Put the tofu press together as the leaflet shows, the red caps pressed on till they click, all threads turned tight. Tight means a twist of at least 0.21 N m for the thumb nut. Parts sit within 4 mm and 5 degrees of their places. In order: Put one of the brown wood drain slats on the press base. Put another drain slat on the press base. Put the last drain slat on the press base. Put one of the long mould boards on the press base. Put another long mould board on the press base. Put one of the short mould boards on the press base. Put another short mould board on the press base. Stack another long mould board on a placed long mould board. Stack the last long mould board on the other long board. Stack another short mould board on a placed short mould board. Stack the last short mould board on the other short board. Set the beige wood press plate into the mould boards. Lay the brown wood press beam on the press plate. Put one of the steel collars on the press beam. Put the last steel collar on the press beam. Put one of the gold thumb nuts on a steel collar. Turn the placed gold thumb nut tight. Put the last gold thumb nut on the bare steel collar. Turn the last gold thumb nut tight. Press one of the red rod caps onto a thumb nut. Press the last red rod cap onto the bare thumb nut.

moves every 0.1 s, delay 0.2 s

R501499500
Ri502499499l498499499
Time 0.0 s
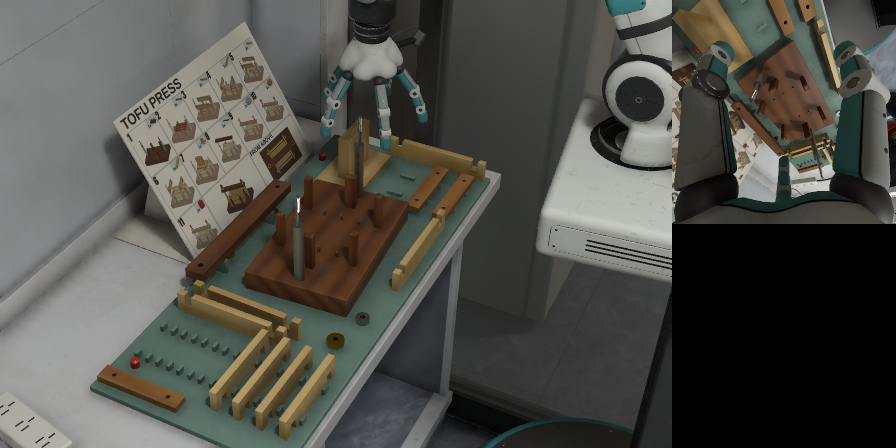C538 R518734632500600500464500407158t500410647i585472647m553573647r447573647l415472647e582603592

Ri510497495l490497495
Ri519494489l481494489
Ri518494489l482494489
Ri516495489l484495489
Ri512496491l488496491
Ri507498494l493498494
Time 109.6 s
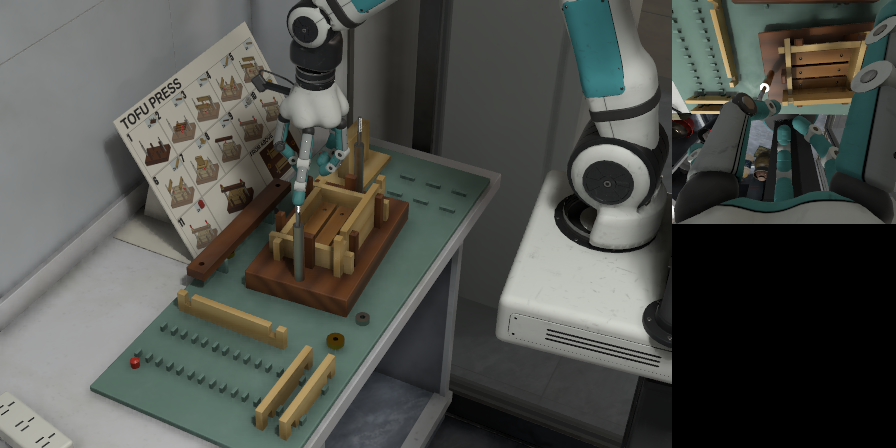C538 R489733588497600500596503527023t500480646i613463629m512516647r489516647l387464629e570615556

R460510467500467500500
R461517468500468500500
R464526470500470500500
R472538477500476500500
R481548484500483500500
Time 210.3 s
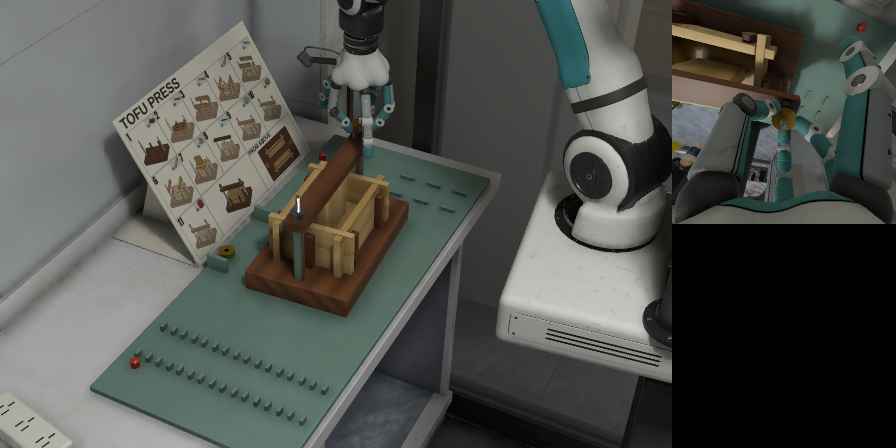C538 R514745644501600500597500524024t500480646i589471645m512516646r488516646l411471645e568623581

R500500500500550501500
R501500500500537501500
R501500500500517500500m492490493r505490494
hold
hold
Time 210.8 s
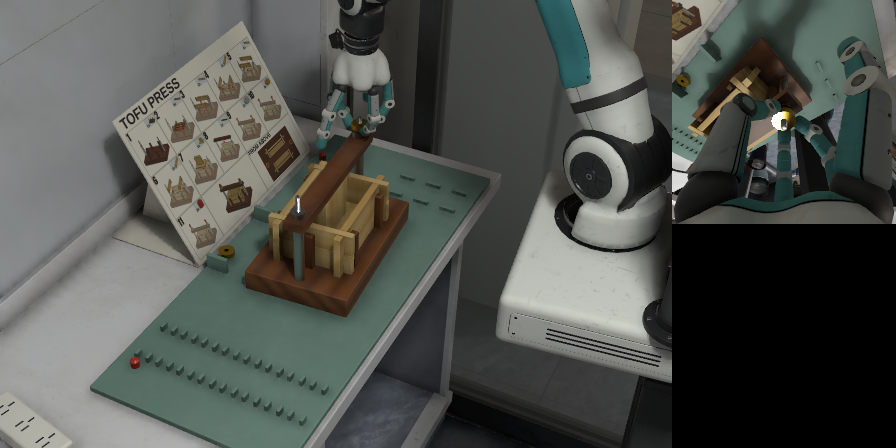C538 R514745644500600500584500446024t500480646i589471645m512516646r488516646l411471645e568623581

R501500500500498500500t500509496m495493496r504493496
R500500500500494500500t500503499m499498499r501498499
R500500500500477500500t500499500m501500500r500501500
R501500500501458501500m501500500
R501500499500449501500t500499500m501500500r500501500
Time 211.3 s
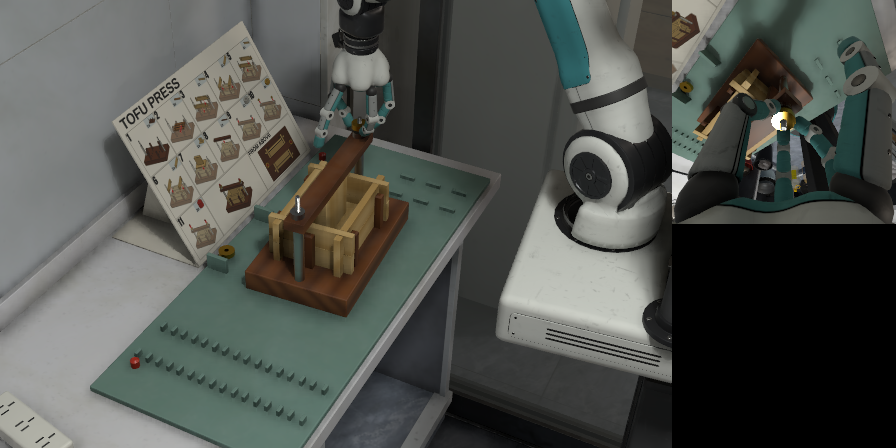C538 R514745644500600499588499452025t500479647i589471645m512517646r487516646l411471645e567624581

R500499499500448500500t500499500m501500500r500501500
R500499500500449500500t500497500i503499499m502502500r499503500l497499499
R501498500500449500500m503502500
R501498500500449500500
R501499499500449500500i509497495m501501500l492497495
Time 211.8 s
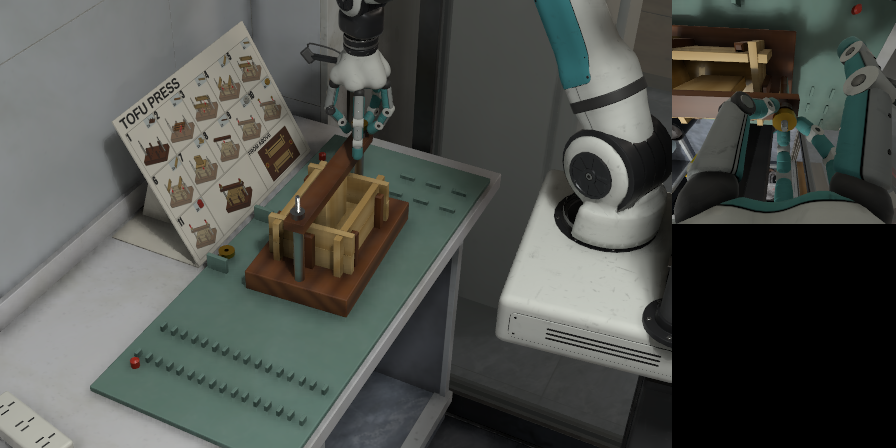C538 R514746644500600500590500543031t500476647i590470644m514519647r486519646l410470644e568623581

R501499500500449500500i513496492m500501500l487496492
R501499500500449500500i513496492l485495490
R501499500500450500500i511497492l487496491
R501499499500450500500i509497493l491497493
R501499499500449500500i507498494l494498495
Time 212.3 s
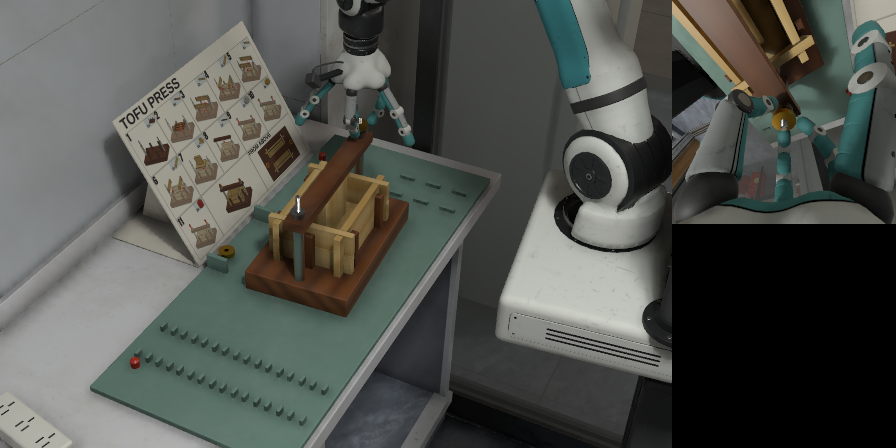C538 R514745644500600500515500599034t500475647i604466637m515520647r486520646l395466636e568623581

R501499500500449500500i505498496r499501500
R501500500500449500500
R501500500500449500500l499500499
R501499499500450500500
R501499499500450500500
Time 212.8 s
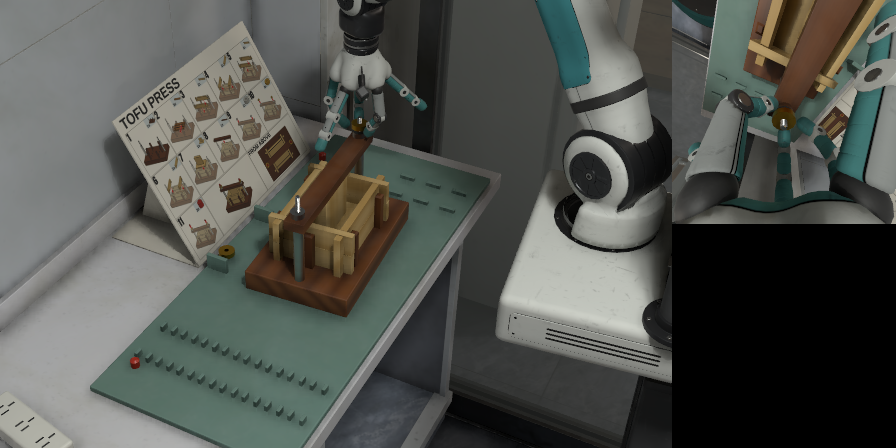C538 R514746644500600500426500568035t500475647i613463629m515520647r485521646l388463630e568623581

R501499499500449500500
R501499500500449500500
R501499500500449500500
R501500499500449500500
R500499499500449500500
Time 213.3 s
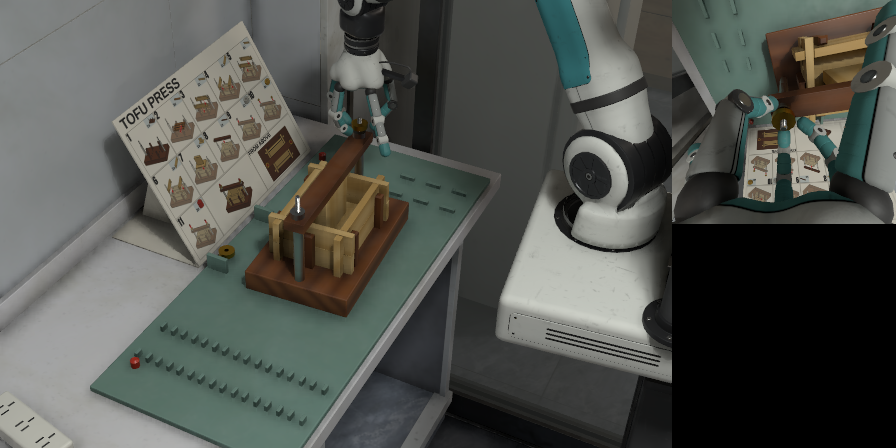C538 R514745644500600500403500478035t500475647i613463629m515520647r485521646l387463629e568623581

R500499500500450500500
R501499500501450500500
R501499500501449500500
R501499499500449500500
R501499499500449500500
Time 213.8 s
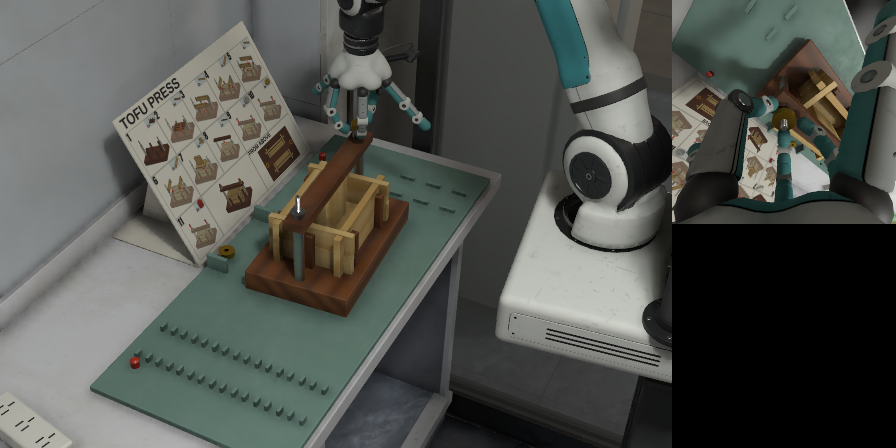C538 R514746644500600500463500407035t500475647i613463629m515520647r485521646l387463629e568623581

R501499500500450500500
R501499500500463500500
R501500500500483500500
hold
R501499499
